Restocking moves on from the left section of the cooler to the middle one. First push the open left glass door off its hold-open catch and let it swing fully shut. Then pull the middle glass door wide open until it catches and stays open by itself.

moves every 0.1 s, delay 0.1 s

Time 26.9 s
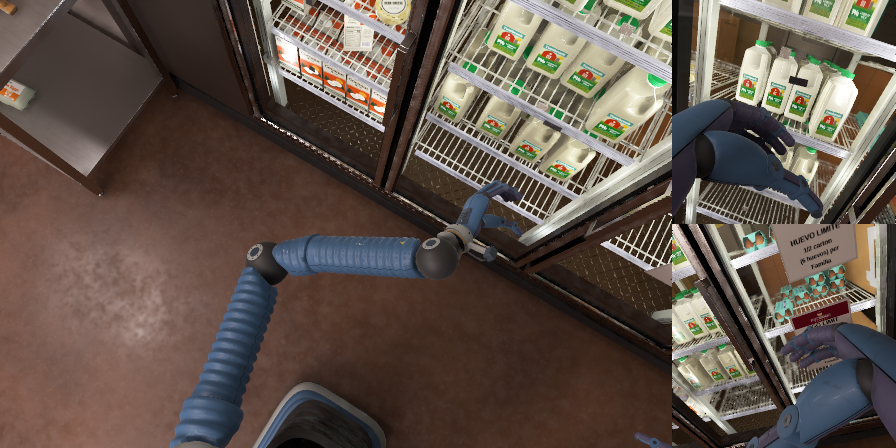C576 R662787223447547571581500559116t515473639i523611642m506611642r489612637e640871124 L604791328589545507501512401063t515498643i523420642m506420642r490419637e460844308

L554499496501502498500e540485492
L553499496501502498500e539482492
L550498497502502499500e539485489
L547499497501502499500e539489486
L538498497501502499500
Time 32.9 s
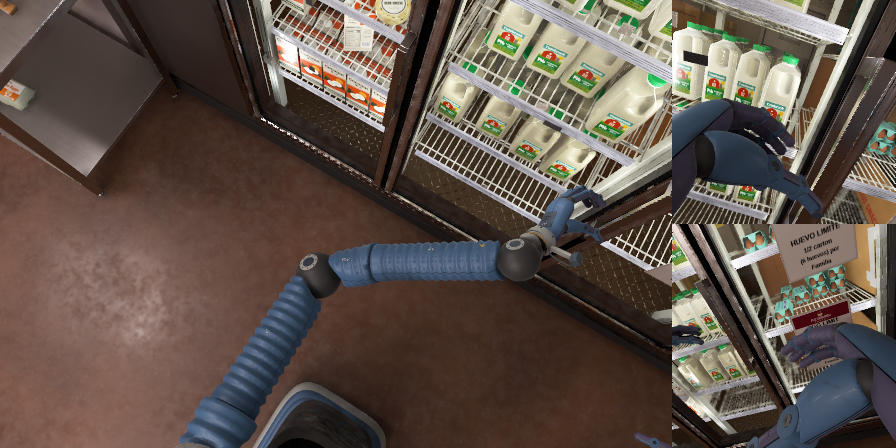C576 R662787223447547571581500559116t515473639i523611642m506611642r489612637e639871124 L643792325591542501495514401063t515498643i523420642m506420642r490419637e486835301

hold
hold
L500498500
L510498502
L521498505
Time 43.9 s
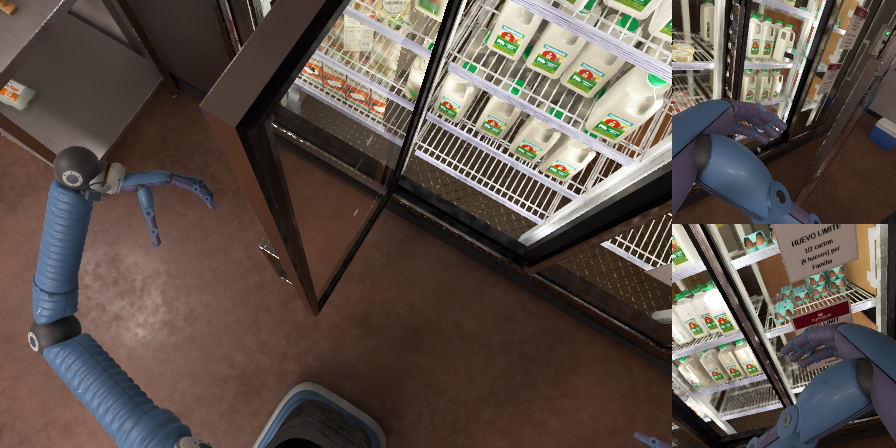C576 R662786224448547571581500559116t515473639i523611642m506611642r489612637e639871124 L416785322552553433421500439116t515527639i523389642m506389642r489388638e326842265

hold
hold
hold
hold
hold
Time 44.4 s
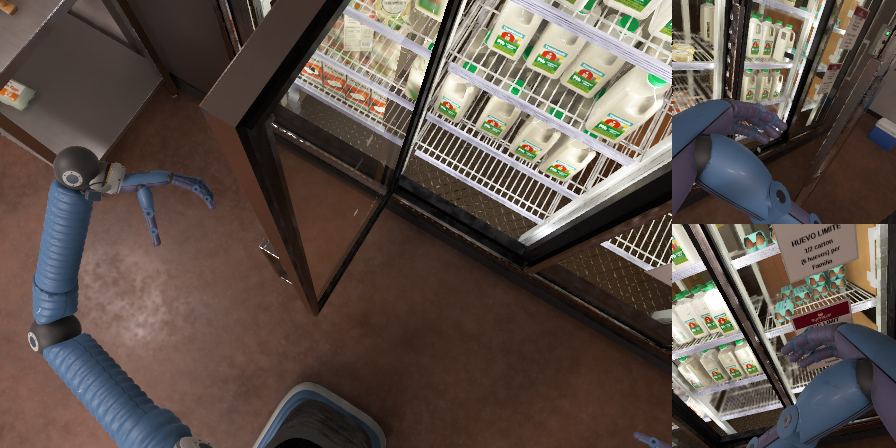C576 R662786224448547571581500559116t515473639i523611642m506611642r489612637e639871124 L416785322552553433421500439116t515527639i523389642m506389642r489388638e326842265

hold
hold
hold
hold
hold
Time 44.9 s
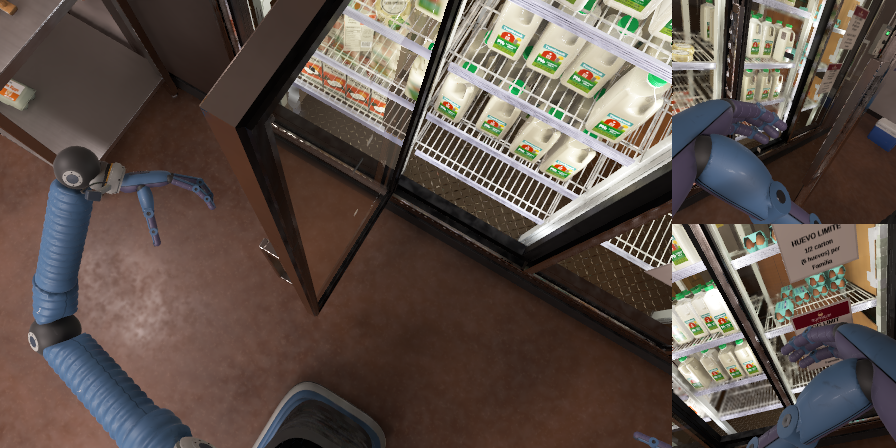C576 R662786224448547571581500559116t515473639i523611642m506611642r489612637e639871124 L416785322552553433421500439116t515527639i523389642m506389642r489388638e326842265

hold
hold
hold
hold
hold
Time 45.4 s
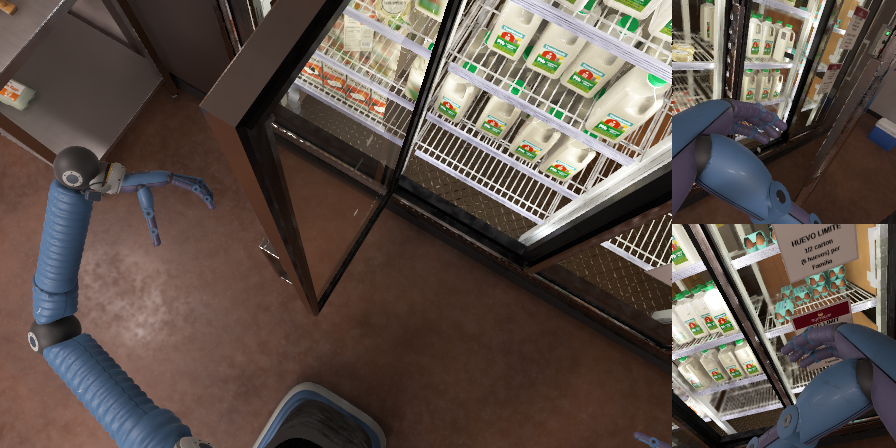C576 R662786224448547571581500559116t515473639i523611642m506611642r489612637e639871124 L416785322552553433421500439116t515527639i523389642m506389642r489388638e326842265

hold
hold
hold
hold
hold
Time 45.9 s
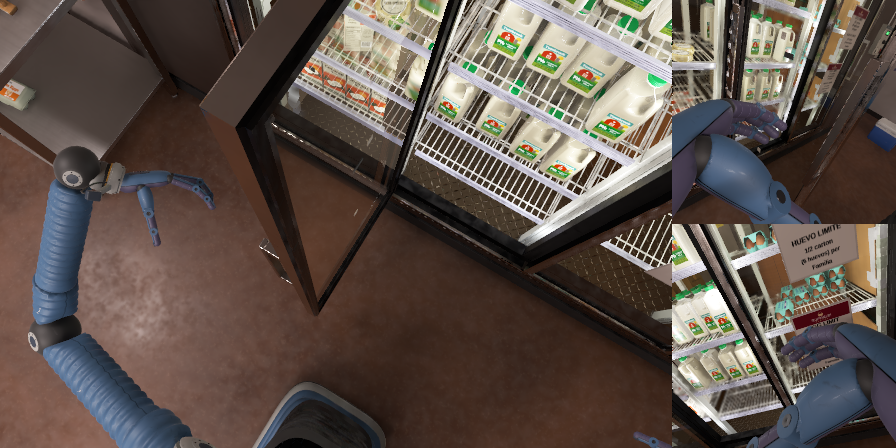C576 R662786224448547571581500559116t515473639i523611642m506611642r489612637e639871124 L416785322552553433421500439116t515527639i523389642m506389642r489388638e326842265

hold
hold
hold
hold
hold
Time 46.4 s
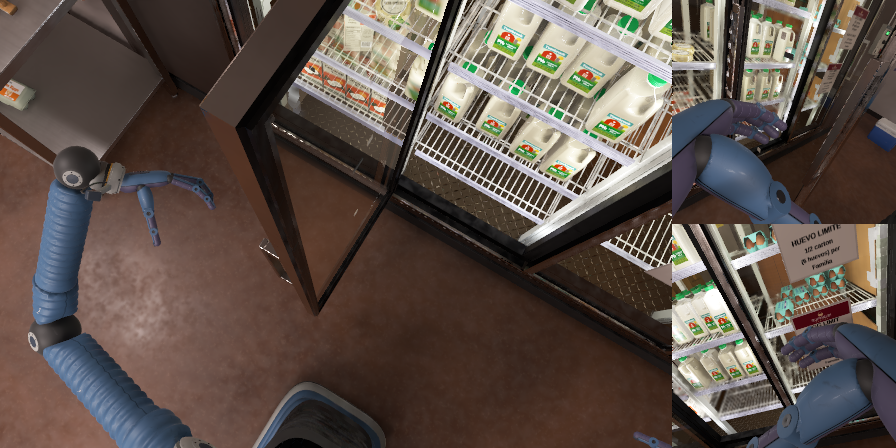C576 R662786224448547571581500559116t515473639i523611642m506611642r489612637e639871124 L416785322552553433421500439116t515527639i523389642m506389642r489388638e326842265

done
